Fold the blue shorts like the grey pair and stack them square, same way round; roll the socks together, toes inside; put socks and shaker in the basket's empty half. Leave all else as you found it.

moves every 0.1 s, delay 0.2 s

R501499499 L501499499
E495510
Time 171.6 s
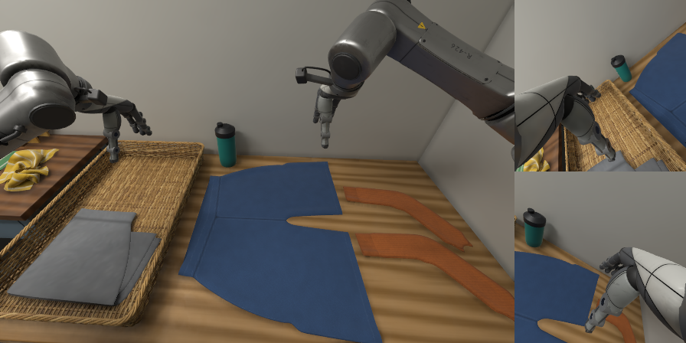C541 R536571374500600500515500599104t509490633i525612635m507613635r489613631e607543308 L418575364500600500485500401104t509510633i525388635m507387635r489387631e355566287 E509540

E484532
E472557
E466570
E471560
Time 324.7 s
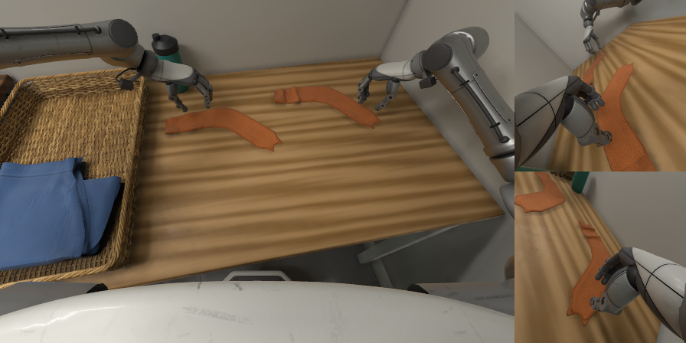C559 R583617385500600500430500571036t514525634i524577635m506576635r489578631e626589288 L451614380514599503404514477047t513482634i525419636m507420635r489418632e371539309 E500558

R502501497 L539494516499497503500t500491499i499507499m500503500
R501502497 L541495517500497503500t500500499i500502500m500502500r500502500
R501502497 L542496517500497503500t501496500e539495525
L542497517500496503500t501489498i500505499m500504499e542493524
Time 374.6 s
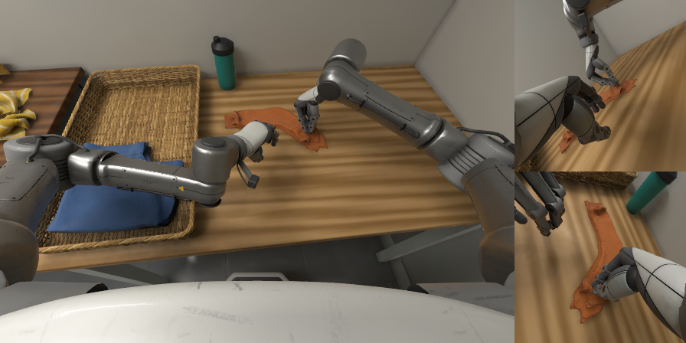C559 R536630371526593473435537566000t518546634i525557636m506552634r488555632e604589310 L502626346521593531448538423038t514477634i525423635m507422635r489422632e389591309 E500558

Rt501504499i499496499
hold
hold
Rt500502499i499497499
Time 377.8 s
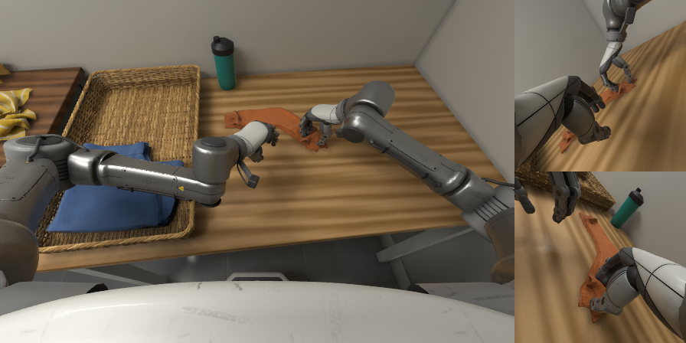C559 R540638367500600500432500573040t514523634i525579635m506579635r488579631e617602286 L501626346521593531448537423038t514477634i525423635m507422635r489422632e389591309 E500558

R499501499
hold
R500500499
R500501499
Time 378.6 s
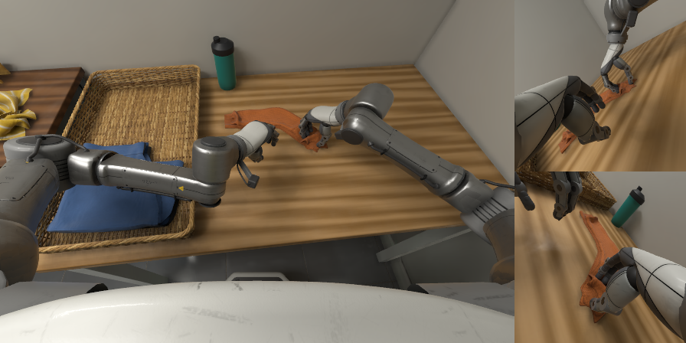C559 R540639367500600500432500573040t514523634i525579635m506578635r488579631e617603286 L501626346521593531448538424038t514477634i525423635m507422635r489422632e389591309 E500558

R500500499
Rm501501500
Rt500503500i500499500m501499500r500498500
R500501499t501506500i500496500m500495500r500495500
hold
R499502499t501505500i500496500r500495500
Rt501504500i500496500m500496500r500495500
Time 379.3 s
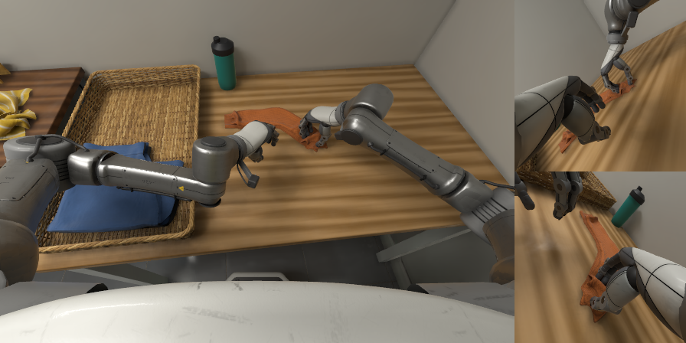C559 R540639367500600500432500573032t515528634i525576635m506575635r488575631e617603286 L501626346521593531448538424038t514477634i525423635m507422635r489422632e389591309 E500558

Rt501504500i500496500m500496500r500495500
Rt501504500m500496500r500495500
R501502498t501504500i500496500m500496500r500495500
Rt501504500m500496500r500495500
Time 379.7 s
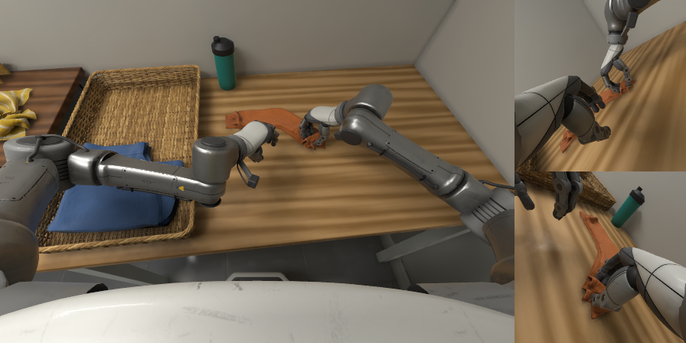C559 R540639367500600500432499573024t515532634i525572635m506571635r488569631e617603286 L502626346521593531448538424038t514477634i525423635m507422635r489422632e389591309 E500558

Rt501504500i500496500m500496500r500495500
R500503499t501504500i500496500m500496500r500495500
Rt501504500m500496500r500495500
R500502499t501504500i500496500m500496500r500495500
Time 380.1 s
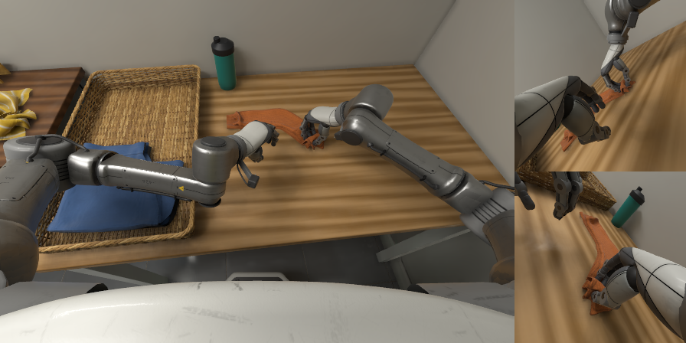C559 R540639367500600501432499573015t516537634i525568635m506567635r488563631e617603286 L502626346521593531448538424038t514477634i525423635m507422635r489422632e389591309 E500558

Rt501504500m500496500r500494500
Rt501504500i500497500m500496500r500494500
R501502498t501504500i500497500m500496500r500494500
Rt501504500i500497500m500496500r500494500
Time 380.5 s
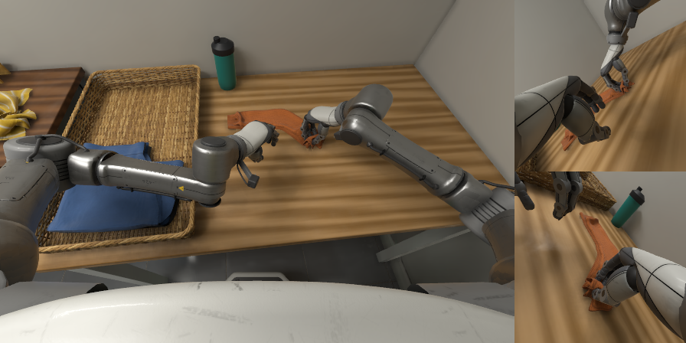C559 R540639367500600500432499573006t517541634i524565635m506562635r488557632e617603286 L502626346521593531448538424038t514477634i525423635m507422635r489422632e389591309 E500558

Rt501505500i500497501m500496501
Rt501505500i500496501m500496501
Rt501507500i500495500m500495500r500499499
Rt501505499i500493499m500499499
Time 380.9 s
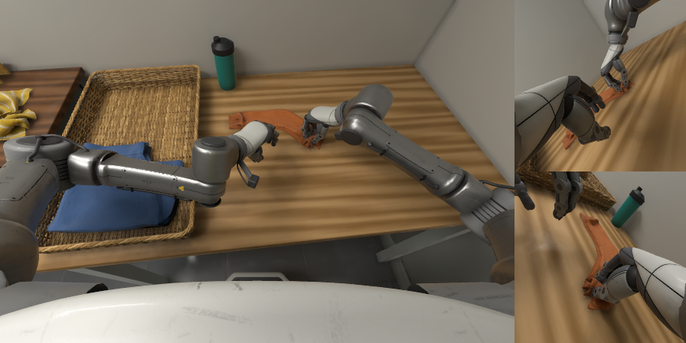C559 R540639367500600501432499573002t517542636i525562636m506559636r488552632e617603286 L502626346521593531448538424038t514477634i525423635m507422635r489422632e389591309 E500558

Rt501504498i500492499
Ri500494499
Rt502513497i499495498m500496499
R500502498t503521494i498493496m500494498
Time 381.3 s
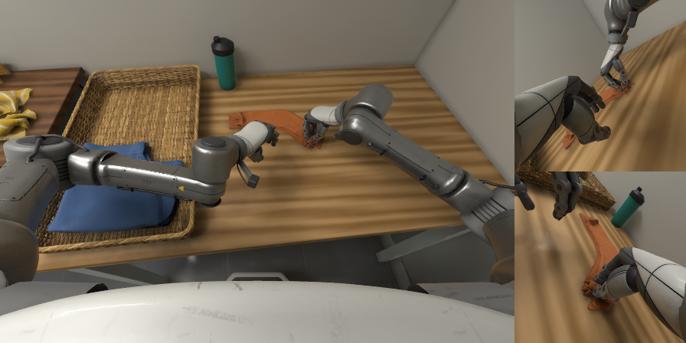C559 R540639367500600501432499573001t517541636i525557637m507559635r488551631e617603286 L502626346521593531448538424038t514477634i525423635m507422635r489422632e389591309 E500558

Rt503526491i497490495m500493497
Rt503524491
Rt503523492
Rt503523492m499492497
Rt503523492
Rt503523492
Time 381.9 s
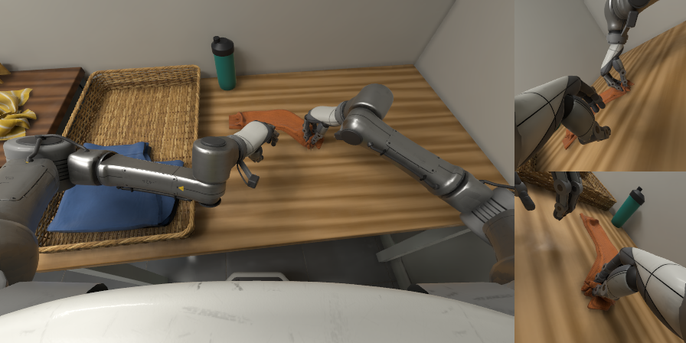C559 R540639367500600500432500573000t517544636i525559636m507560636r488551631e617603286 L501626346521593531448538424038t514477634i525423635m507422635r489422632e389591309 E500558

Rt503523492
R500502499500500500500t503523492
Rt503523491
Rt503523491
Rt503523491
Rt503523492
Rt503523492
Rt503523492
Rt503523491
Rt503523491
Rt503523491
Rt503523492
Rt503523492
Rt503523492
Rt503523492
Rt503523491
Rt503523491
R500501500t503523491
R499496501498500498500t503523492
R499491502496500496500t503523492
R497488503494500495500t503523492
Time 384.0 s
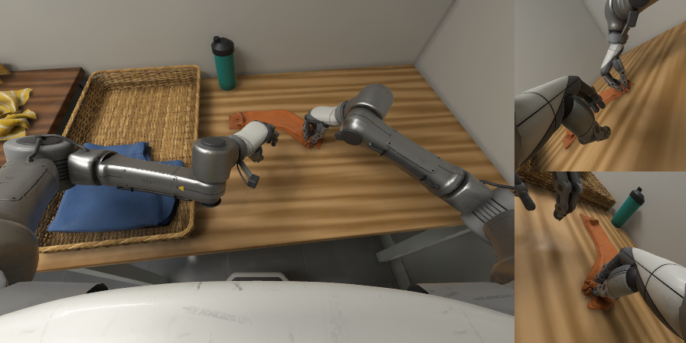C559 R540639367500600500432500573000t517544636i525559636m507560636r488551631e617603287 L501626346521593531448538424038t514477634i525423635m507422635r489422632e389591309 E500558

R496486503494500494500t503522491
R494485504493500493500t503522491
R493486506493500493500t503522491
R493488507492500493500t503523492
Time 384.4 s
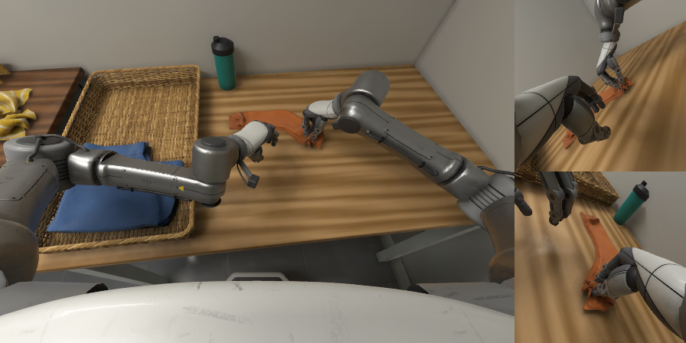C559 R539634368508599492432511573000t517545636i525560636m507560636r488551631e614597296 L501626346521593531448537423038t514477634i525423635m507422635r489422632e389591309 E500558

R492490507492500493500t503523492
R492490507493500494500t503523492
R492491507494500494500t503523492
R493493507495500495500t503523491
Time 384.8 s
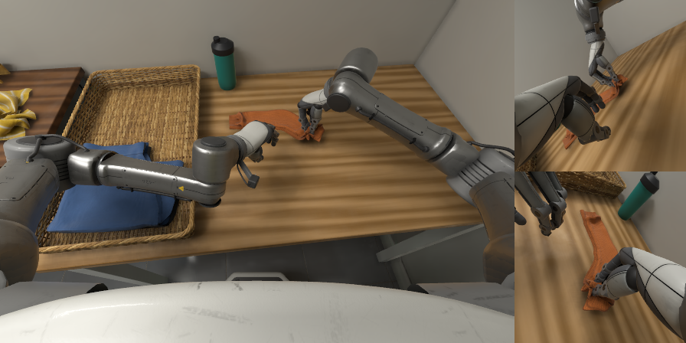C559 R537630371518596481434526571000t517544636i525559636m507559636r488551631e607591306 L501626346521593531448537423038t514477634i525423635m507422635r489422632e389591309 E500558

R494495505496500496500t503523491
R497497502498500497500t503523491
R499498500499500499500t503523492
Rt503523492
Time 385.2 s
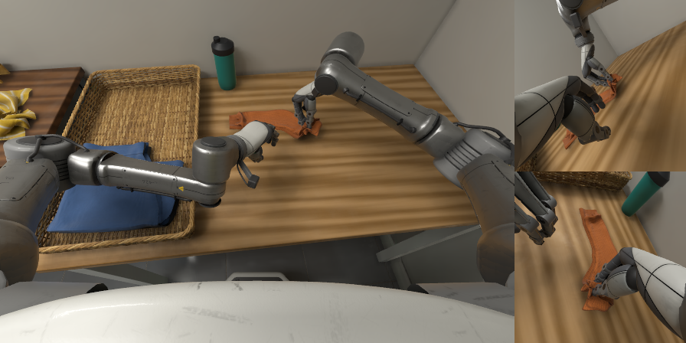C559 R534627373524593474436536568000t517544636i525559636m507559636r488551631e602588312 L502626346521593531448537423038t514477634i525423635m507422635r489422632e389591309 E500558

Rt503523492
R499499500t503523491
R497498503499500498500t503523491
R494496505497500496500t503523491
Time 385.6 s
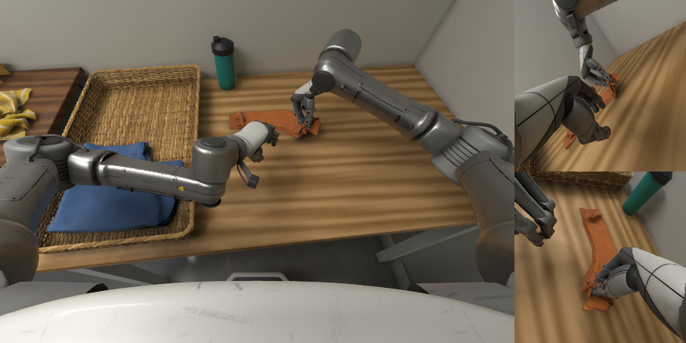C559 R534627373524593473437536568000t517545636i525560636m507559636r488551631e602588312 L502626346521593531448538424038t514477634i525423635m507422635r489422632e389591309 E500558

R491496507495500495500t503523491
R490497508494500495500t503523492
R490498509494500494500t503523492
R490498510494500493500t503523492
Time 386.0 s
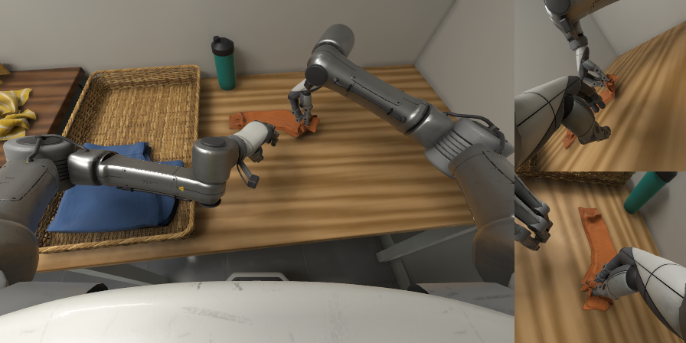C559 R532626376529590468439544566000t517544636i525559636m507559636r488551631e595585318 L502626346521593531448537423038t514477634i525423635m507422635r489422632e389591309 E500558

R489499510493500493500t503523491
R489501511493500493500t503523491
R489504511493500493500t503523491
R490506510493500493500t503522491
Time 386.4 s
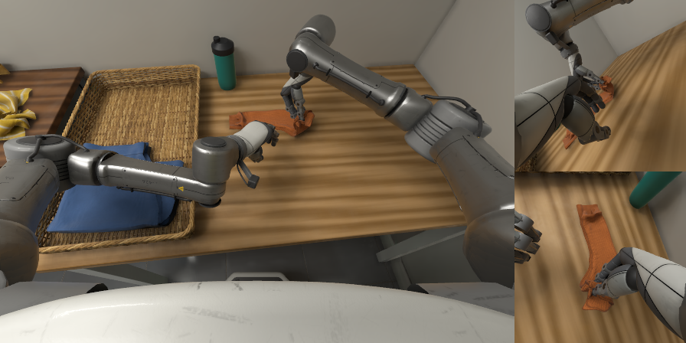C559 R528626380538583459444556561000t517545636i525560636m507559636r488551631e583580325 L502626346521593531448538423038t514477634i525423635m507422635r489422632e389591309 E500558

R491508509493500493500t503522492
R492508508494500494500t503523492
R492508507494500494500t503523492
R493508507495500494500t503523492
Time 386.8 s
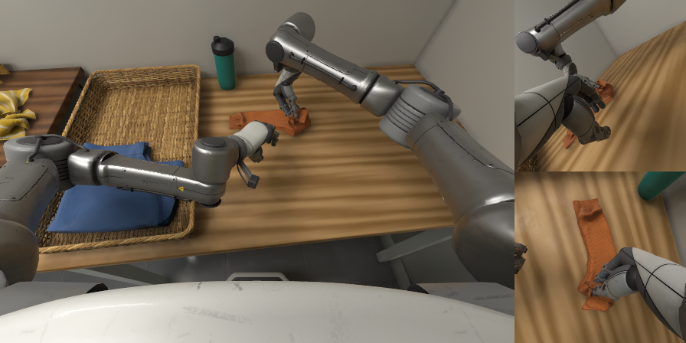C559 R524629384546573450450568554000t517544636i525559636m507559636r488551631e569576330 L502626346521593531448538423038t514477634i525423635m507422635r489422632e389591308 E500558

R495508505496500495500t503523492
R496506503497500497500t503523491
R498503501499499498500t503523491
Rt503522491
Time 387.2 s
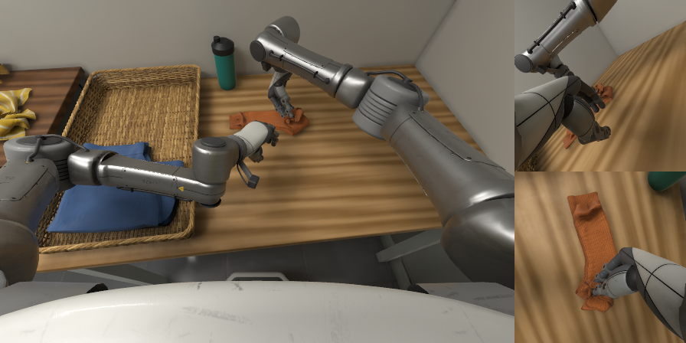C559 R522632387551565444456576548000t517545636i525559636m507559636r488551631e556574332 L502626346521593531448538423038t514477634i525423635m507422635r489422632e389591308 E500558

Rt503522492
Rt503523492
Rt503523492
Rt503523492
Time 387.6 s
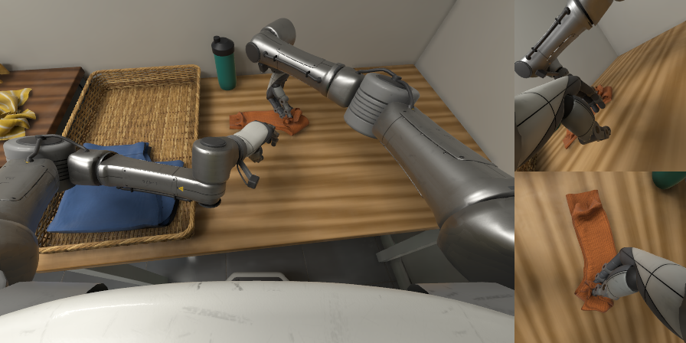C559 R521633387552565444456576548000t517544636i525559636m507559636r488551631e555573332 L502626346521593531448538424038t514477634i525423635m507422635r489422632e389591308 E500558

R501499498t503523491
Rt503522491
Rt503522491
R501499498t503523492
Rt503523492
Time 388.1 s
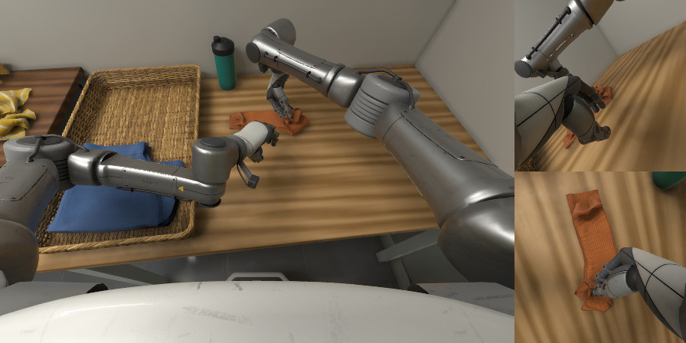C559 R521633387552565444456576548000t517544636i525559636m507559636r488551631e555573332 L502626346521593531448538423038t514477634i525423635m507422635r489422632e389591308 E500558

Rt503523492
Rt502522492i498489496m499493497r500501500
R501497499501501502500t501510496i500497498m500500498r500508501
R500495499502501503500t498490498i500511499m500512499r500518501
R500495499503500504500t497480498i500518500m500516499r500522501
R500495499503500504500t496475499i500520500m499517500r500522500
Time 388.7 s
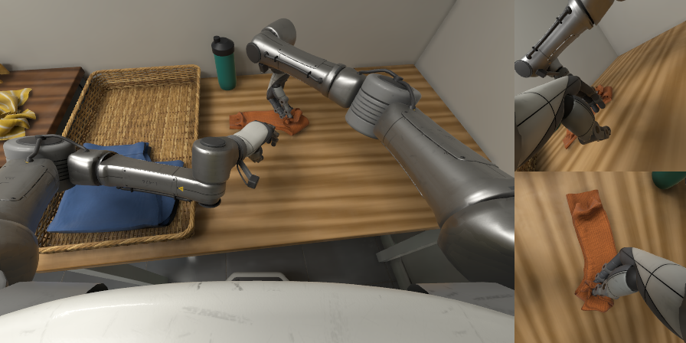C559 R521633387551566445456575549000t517545635i525560636m507561636r488556632e557574332 L502626346521593531448538423038t514477634i525423635m507422635r489422632e389591308 E500558

R500496499503500503500t497483500i500512500m500511500r500513499
R500496499504500503500t499493500
R500496500504500503500
R500496500503500503500
